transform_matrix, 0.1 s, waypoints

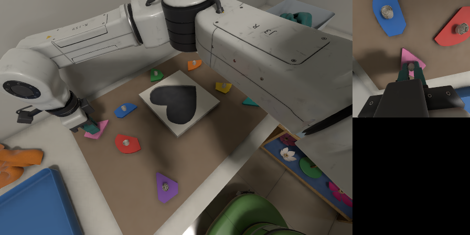R 824 244 34, 0 0 -100, -100 8 0, 17. Base. Head -40 60. Camera 494 152 437, 38 -32 -87, -64 -77 0
matrix: -0.081 -0.997 0.003 0.824 -0.997 0.081 -0.003 0.244 0.002 -0.003 -1.000 0.034; gripper: 0.017
base: 0.000 0.000 0.000
head: -0.696 1.046

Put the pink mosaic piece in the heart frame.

matrix: 0.143 -0.990 0.001 0.813 -0.990 -0.143 -0.007 0.194 0.007 0.000 -1.000 0.082; gripper: 0.000
head: -0.696 1.042
